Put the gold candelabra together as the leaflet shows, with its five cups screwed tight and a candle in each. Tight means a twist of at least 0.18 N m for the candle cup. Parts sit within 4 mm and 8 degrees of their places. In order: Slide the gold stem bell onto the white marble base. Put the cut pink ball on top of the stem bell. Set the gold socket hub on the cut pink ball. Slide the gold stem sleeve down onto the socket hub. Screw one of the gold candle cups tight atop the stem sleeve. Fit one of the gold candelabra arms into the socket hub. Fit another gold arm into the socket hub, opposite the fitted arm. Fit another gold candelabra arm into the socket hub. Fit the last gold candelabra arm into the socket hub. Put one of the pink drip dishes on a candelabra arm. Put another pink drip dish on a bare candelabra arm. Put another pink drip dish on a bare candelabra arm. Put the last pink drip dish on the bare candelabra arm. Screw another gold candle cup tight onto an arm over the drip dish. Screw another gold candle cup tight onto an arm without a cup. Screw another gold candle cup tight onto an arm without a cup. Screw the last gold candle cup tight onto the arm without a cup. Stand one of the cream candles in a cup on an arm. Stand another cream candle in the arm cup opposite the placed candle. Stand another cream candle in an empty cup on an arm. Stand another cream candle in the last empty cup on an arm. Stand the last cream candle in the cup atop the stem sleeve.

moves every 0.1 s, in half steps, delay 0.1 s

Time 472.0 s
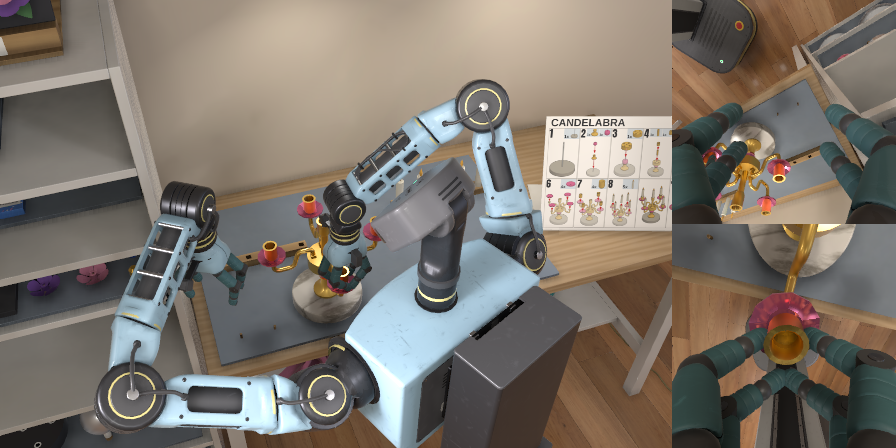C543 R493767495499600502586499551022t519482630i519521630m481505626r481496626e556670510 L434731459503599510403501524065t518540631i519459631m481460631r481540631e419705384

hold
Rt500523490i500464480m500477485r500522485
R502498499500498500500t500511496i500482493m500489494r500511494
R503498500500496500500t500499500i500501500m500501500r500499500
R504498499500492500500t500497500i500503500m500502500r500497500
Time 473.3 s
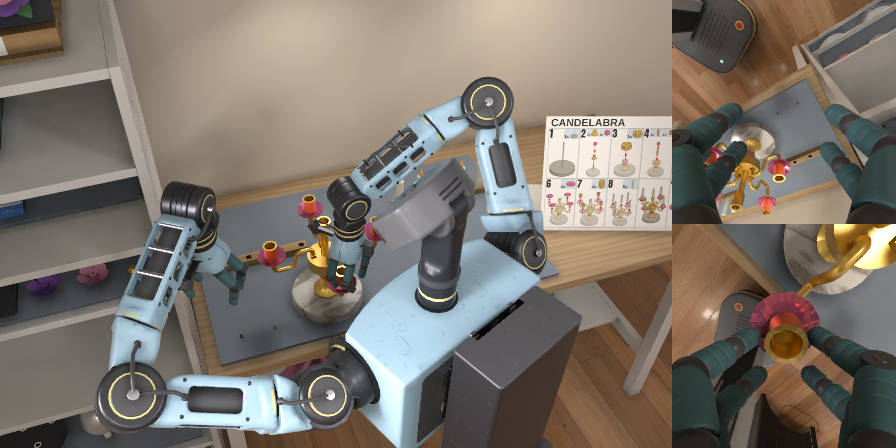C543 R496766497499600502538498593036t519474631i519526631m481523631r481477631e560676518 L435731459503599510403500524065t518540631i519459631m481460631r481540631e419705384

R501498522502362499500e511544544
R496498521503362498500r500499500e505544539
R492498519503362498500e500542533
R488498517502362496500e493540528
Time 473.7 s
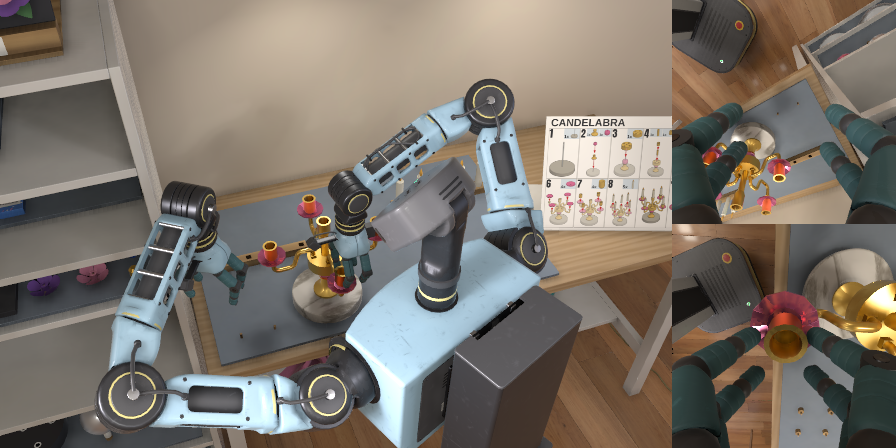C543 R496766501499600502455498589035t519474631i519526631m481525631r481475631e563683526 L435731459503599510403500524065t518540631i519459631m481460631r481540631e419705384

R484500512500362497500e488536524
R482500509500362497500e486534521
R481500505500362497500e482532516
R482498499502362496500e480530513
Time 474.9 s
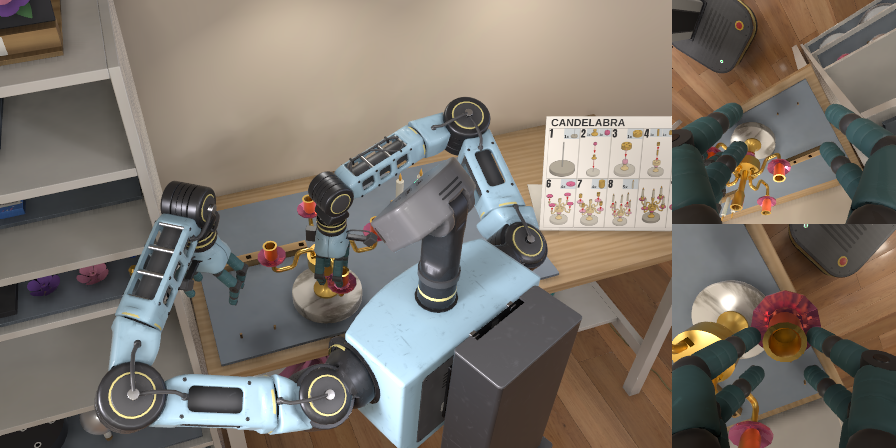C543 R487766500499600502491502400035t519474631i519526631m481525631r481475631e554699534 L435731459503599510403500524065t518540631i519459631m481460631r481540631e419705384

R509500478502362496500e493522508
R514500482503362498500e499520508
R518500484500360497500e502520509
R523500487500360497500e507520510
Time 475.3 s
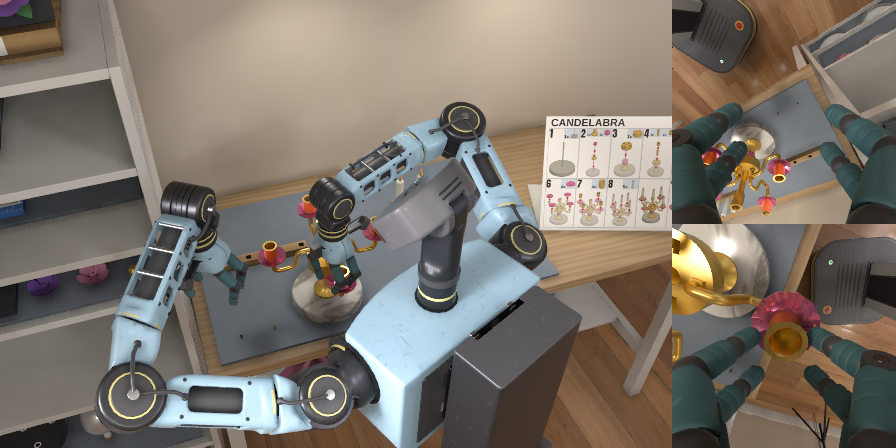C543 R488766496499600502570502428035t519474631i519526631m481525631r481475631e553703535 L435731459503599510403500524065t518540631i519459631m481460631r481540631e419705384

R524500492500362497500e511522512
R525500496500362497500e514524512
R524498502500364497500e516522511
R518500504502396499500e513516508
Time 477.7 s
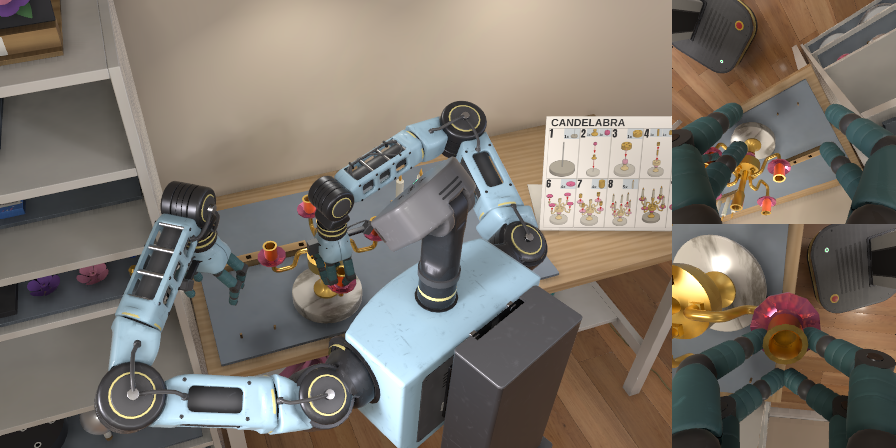C543 R487767498499600502531502405022t518482630i519520631m481505626r481495626e553702535 L435731459503599510403500524065t518540631i519459631m481460631r481540631e419705384

R506498521501634504500e514480495
R510498520501634504500e516482495
R515498516500634503500e519480495
R517498515498634504500e519478495
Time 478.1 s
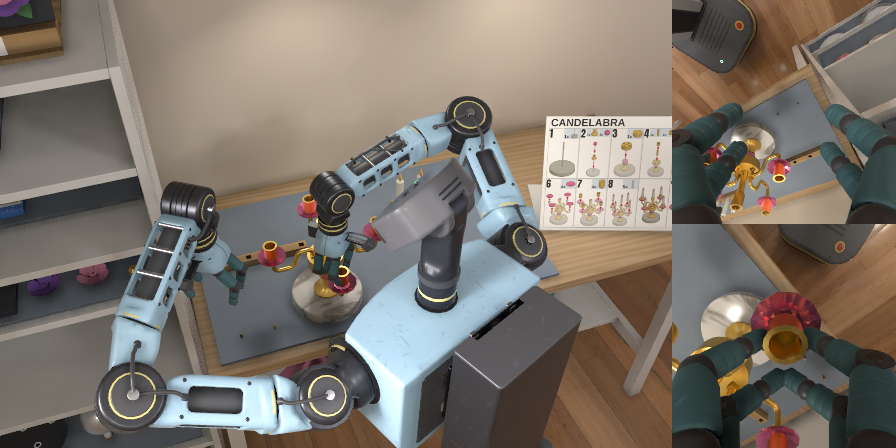C543 R488767502499600502450501413022t518482630i519520631m481505626r481495626e555698534 L435731459503599510403500524065t518540631i519459631m481460631r481540631e419705384

R520498513498634504500e520476493
R523498507500634503500e520476493
R525500503500634503500e518476491
R524500499498634501500e516474488
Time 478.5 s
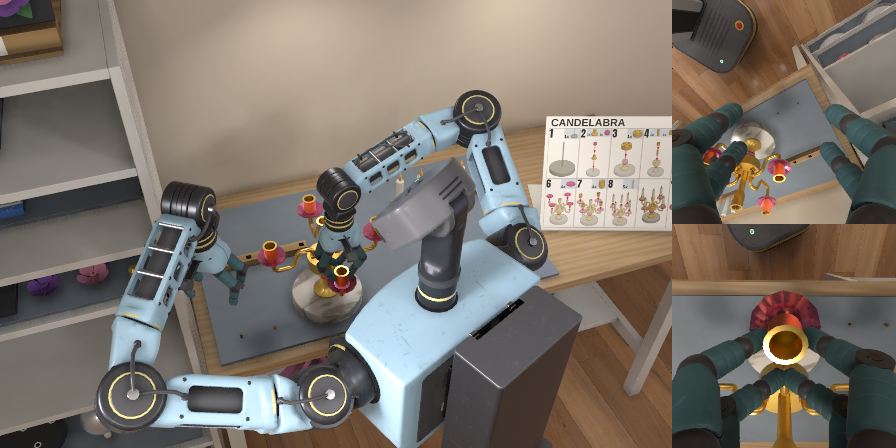C543 R491766504499600502402499478022t518482630i519520631m481505626r481495626e559694533 L435731459503599510403500524065t518540631i519459631m481460631r481540631e419705384

R524500495497634502500e513472485
R523500490498636504500e511470482
R520500487500634503500e507468480
R517500482498634501500e502466476
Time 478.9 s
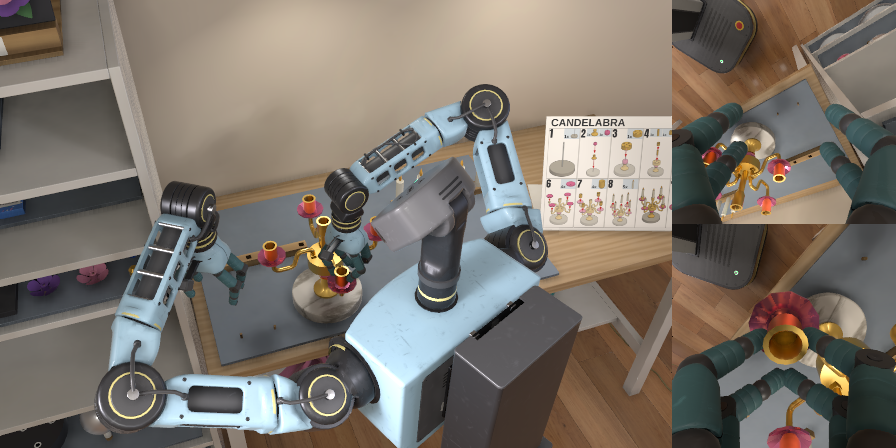C543 R494767503498600502418497558022t518482630i519520631m481505626r481495626e562689530 L435731459503599510403501524065t518540631i519459631m481460631r481540631e419705384

R513500480497634502500e498464471
R509500478498634504500e495462466
R506500478498634504500e489462463
R501500479498634504500e484462459
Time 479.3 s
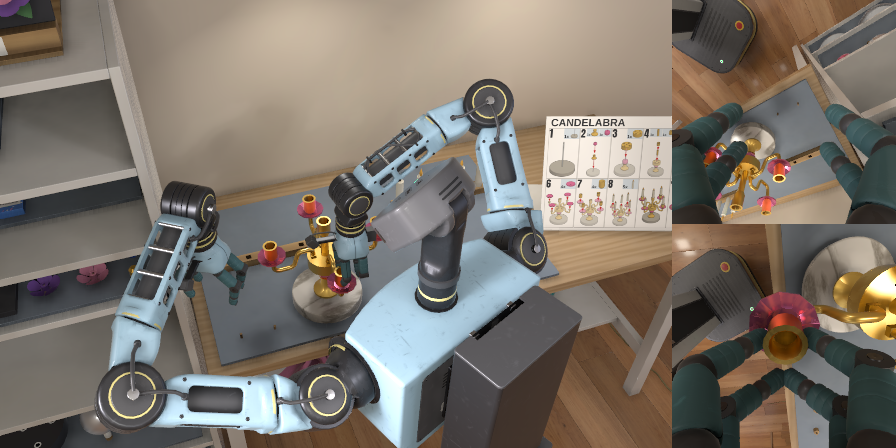C543 R496767500499600503488497599022t518482630i519520631m481505626r481495626e562682525 L435731459503599510403501524065t518540631i519459631m481460631r481540631e419705384

R494498479497634502500e480462455
R491498482497632502500e478462451
R491498484497614502500
R493498490500588503500
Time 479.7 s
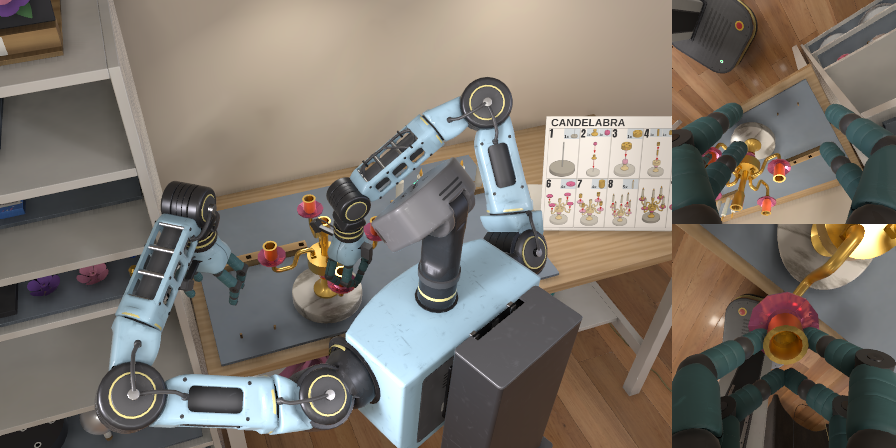C543 R495767496499600502564499577022t518482630i519520631m481505626r481495626e559675517 L435731459503599510403500524065t518540631i519459631m481460631r481540631e419705384

R495498494500552503500
R500498497501524502500
hold
hold
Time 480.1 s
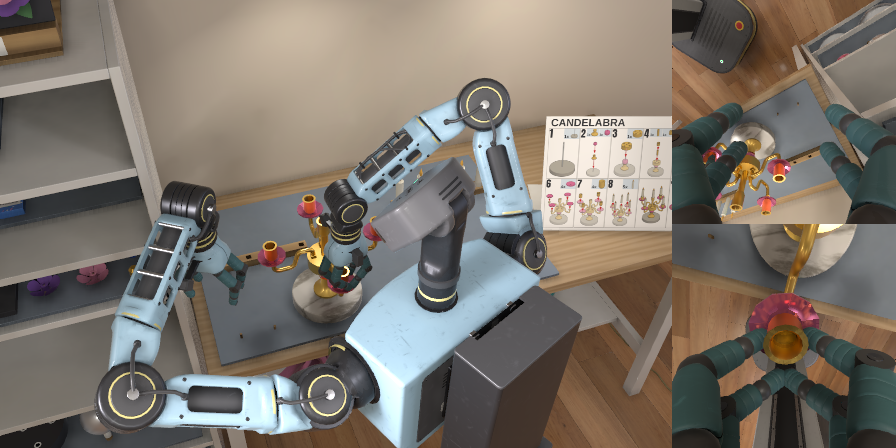C543 R494767495499600502585500553022t518482630i519520631m481505626r481495626e557672512 L435731459503599510403500524065t518540631i519459631m481460631r481540631e419705384

hold
Ri499460476
Rt500520492i499468484m500481489r500519489
R503498498500498500500t500507498i500488497m500493497r500507497
R504498499500494500500t500499500i500501500m500501500r500499500
R504500499500490500500t500497500i500503500m500503500r500497500
R506500501500482500500t500495500i500505500m500505500r500495500
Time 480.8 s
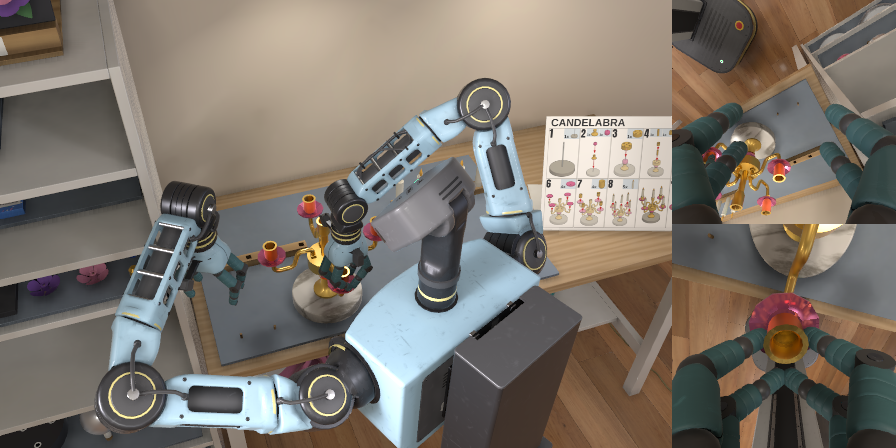C543 R494767495499600502584500554025t518481630i519522631m481506627r481494627e557672512 L435731459503599510403500524065t518540631i519459631m481460631r481540631e419705384

R507500502500470500500t500493500i500506499m500513502r500487502
R508498504500452500500t500495500i500504499m500514503r500486503
R512498509500424497500t500498500i500499500m500513503r500487503
R512498513500396497500i500498500m500509502r500491502e516532541
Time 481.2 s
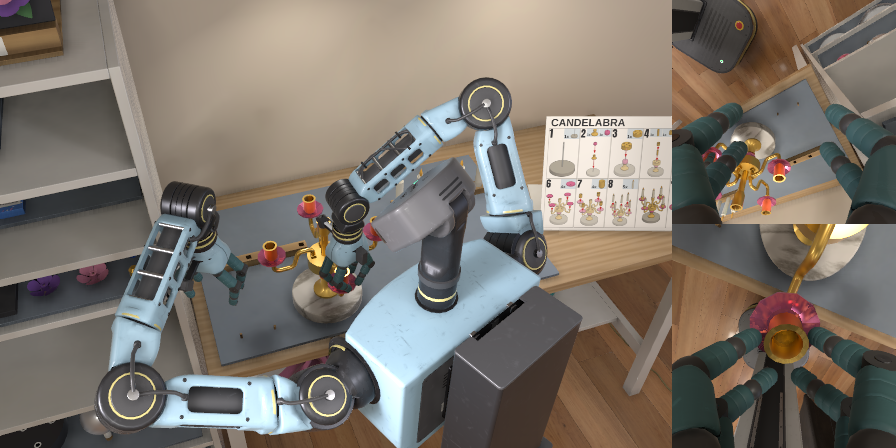C543 R495767496499600502574500568037t518474630i519527631m481516628r481484628e559673515 L435731459503599510403500524065t518540631i519459631m481460631r481540631e419705384

R512500516500378497500t500501501e517536545
R509498518500372497500m500503501r500497501e515538543
R505498519500370497500e511540542
R500498520502370499500e508542537
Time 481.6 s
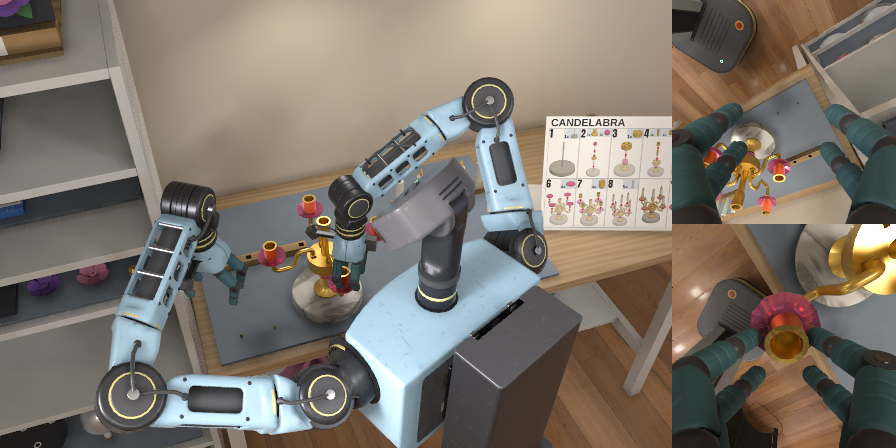C543 R496767498499600502513499599035t518474631i519526631m481524630r481476630e562679523 L435731459503599510403500524065t518540631i519459631m481460631r481540631e419705384

R496498518502370499500e504540532
R493498518502372499500e499538528
R489500516502372496500e494536525
R485500514503370498500e489534521
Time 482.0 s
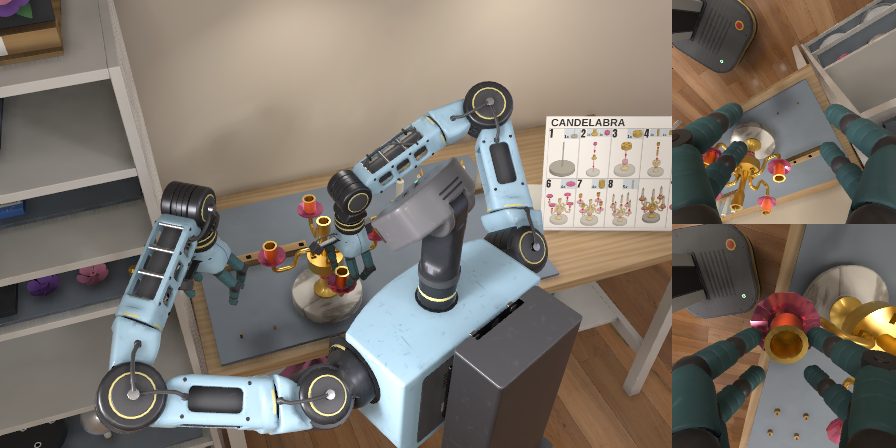C543 R495766502499600502438498578035t518475631i519526631m481525631r481475631e563686529 L435731459503599510403500524065t518540631i519459631m481460631r481540631e419705384

R483500508502370499500e485532517
R482498503500370497500e484530515
R482500499500370497500e480528513
R482500496502370499500e478528511
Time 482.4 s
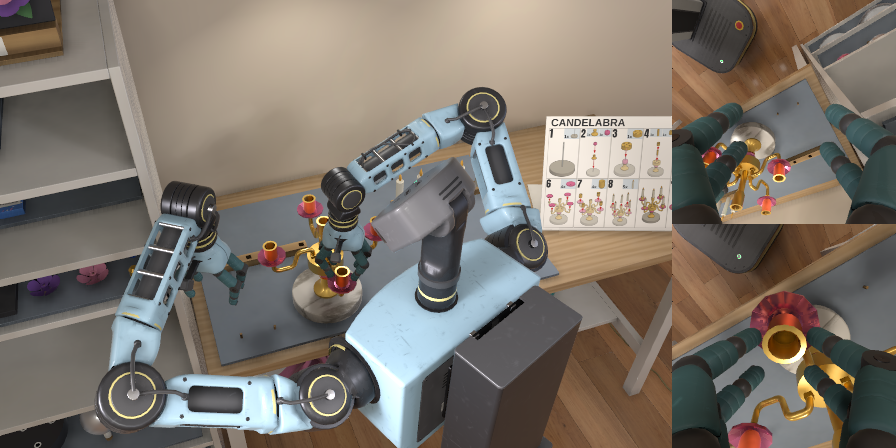C543 R492766504499600502400499509035t518475631i519526631m481525631r481475631e561692532 L435731459503599510403500524065t518540631i519459631m481460631r481540631e419705384

R482500493502370499500e479524509
R484498489502370499500e479522506
R486498485502370499500e478522504
R491500482502370499500e481522505
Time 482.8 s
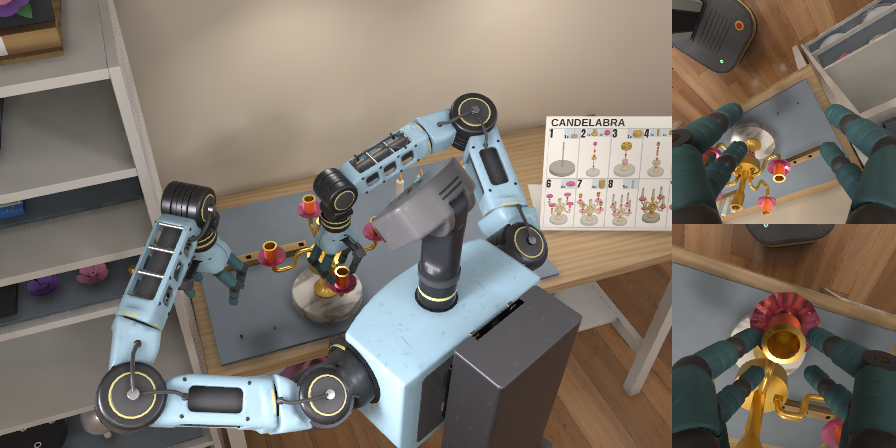C543 R489766503499600502425500434035t518475631i519526631m481525631r481475631e557697534 L435731459503599510403500524065t518540631i519459631m481460631r481540631e419705384

R494500479502370499500e481522505
R498500481502378499500e486520505
R500500487502416499500
R502500493502458499500
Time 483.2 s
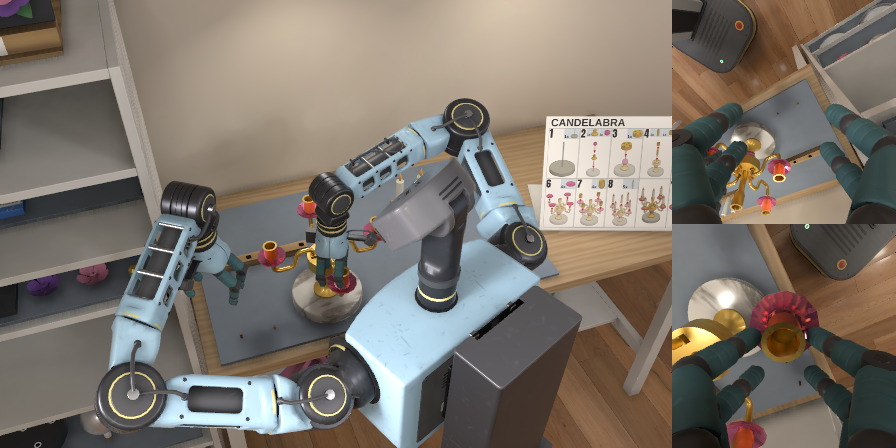C543 R487766500499600502494502400035t518475631i519526631m481525631r481475631e554700535 L435731459503599510403500524065t518540631i519459631m481460631r481540631e419705384

hold
R502498499
R502498499
Rt500507499i500495500m500494500r500506500
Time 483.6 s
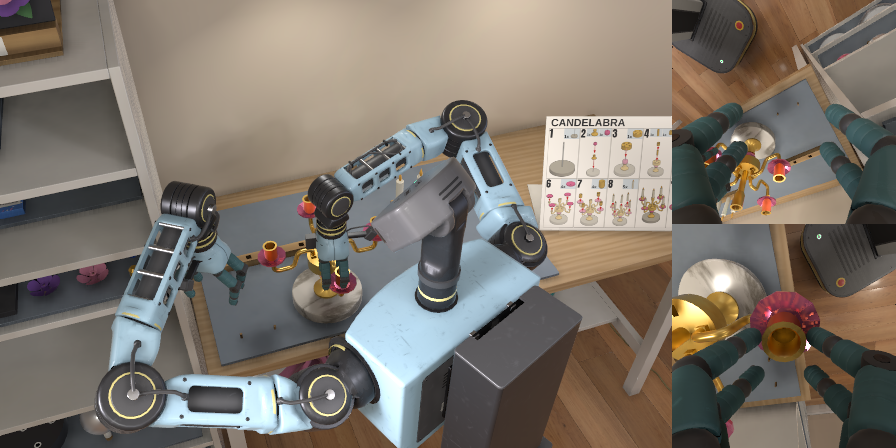C543 R487766499499600502513502401035t518475631i519526631m481525631r481475631e553701535 L435731459503599510403500524065t518540631i519459631m481460631r481540631e419705384

Rt500503499i500497499m500497499r500503499
R504498502500502500500t500511496i500484495m500483495r500517495
R504500502500504500500t501500500i500496500m500496500r500504500
Rt500498501i500502501m500498501r500502501
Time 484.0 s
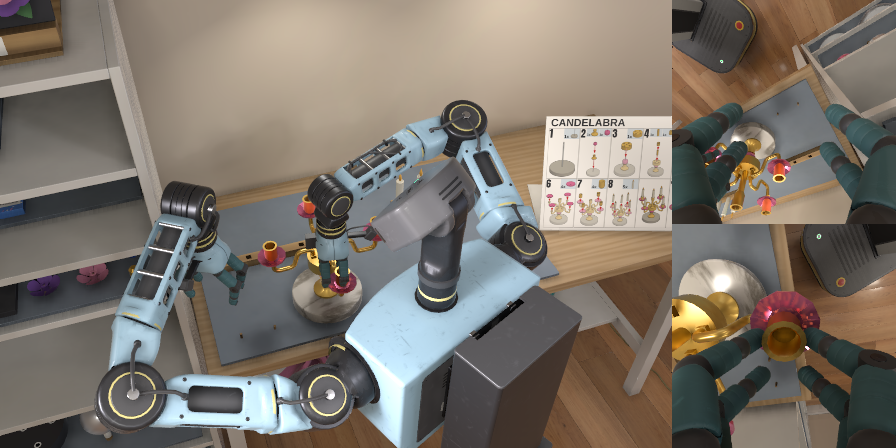C543 R487766499499600502512502401025t518479630i519521630m481517629r481483629e553701535 L435731459503599510403500524065t518540631i519459631m481460631r481540631e419705384

R503500500498506501500m500500502r500500502
R504500502498510501500t500505499i500492498m500494499r500506499
R504500505500536503500t500517494i500475491m500478490r500522490
R504500509501562502500t500526488i500463480m500467479r500533479
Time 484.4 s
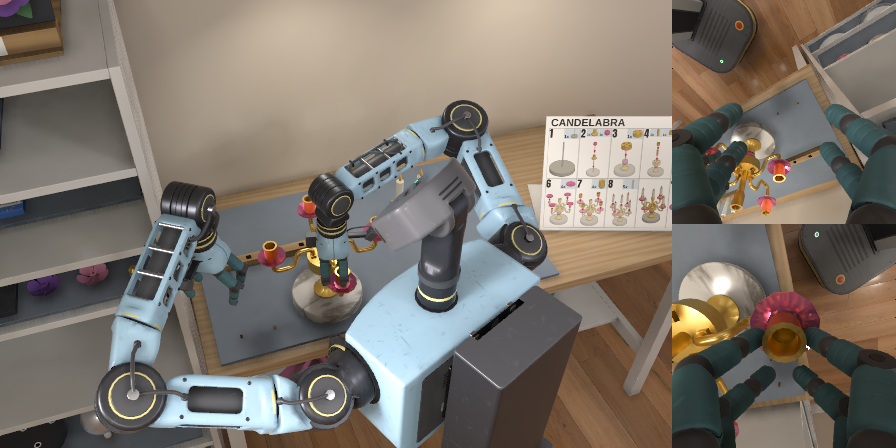C543 R487767499499600501507501400026t518479631i519521630m481514630r481487630e554701535 L435731459503599510403500524065t518540631i519459631m481460631r481540631e419705384

R505500514501582502500t500526487i500462478m500470480r500530480e506486495
R507500512498584501500t500526488i500462478m500475483r500525483e509484496
R506498508498558501500
R505498504500528500500
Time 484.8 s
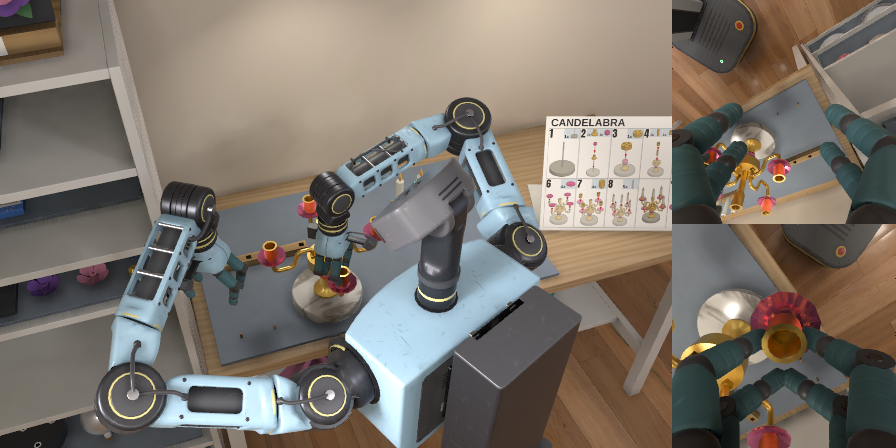C543 R487767501499600502461501408022t518481630i519520630m481505626r481495626e555699534 L435731459503599510403500524065t518540631i519459631m481460631r481540631e419705384

R503498500500508500500
hold
hold
R506498505501532502500
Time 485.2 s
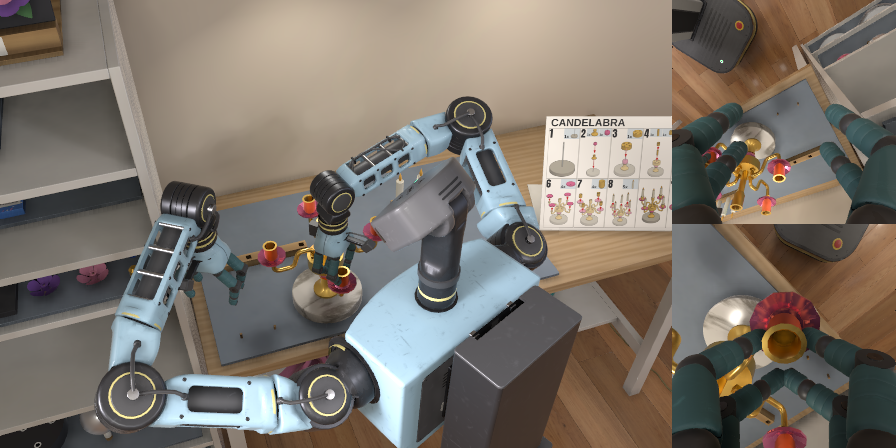C543 R488767502499600501454501411022t518481630i519520630m481505626r481495626e556699534 L435731459503599510403500524065t518540631i519459631m481460631r481540631e419705384

R510498510501566502500
R513498510500590503500e515484496
R514500509500590503500e514484495
R512498506500564503500e509488496
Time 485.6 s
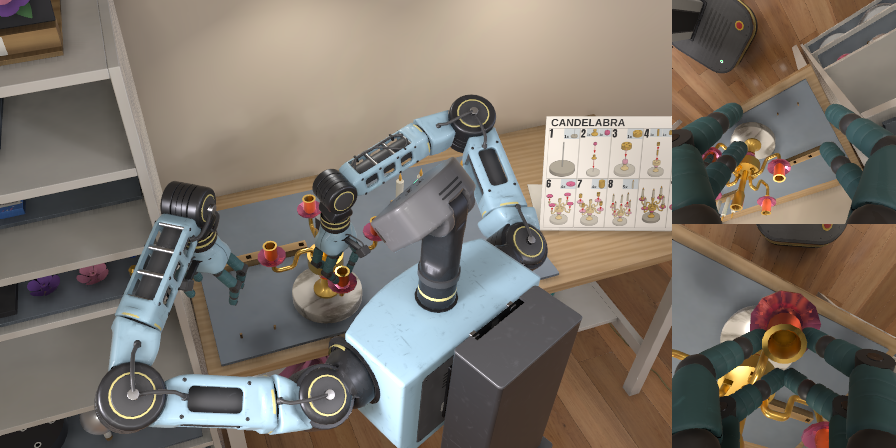C543 R489767503498600502424500435022t518481630i519520630m481505626r481495626e557697534 L435731459503599510403500524065t518540631i519459631m481460631r481540631e419705384

R507500502500532500500
hold
hold
hold
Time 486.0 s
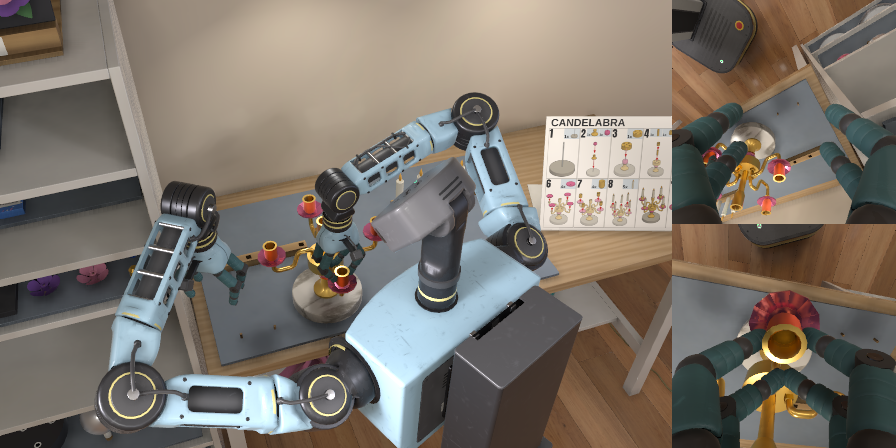C543 R490767504499600502412500452022t518481630i519520630m481505626r481495626e559696534 L435731459503599510403500524065t518540631i519459631m481460631r481540631e419705384

R508498501500532500500
R515498503500566503500
R518500504500590503500e515482493
R518500501500590503500e513480490
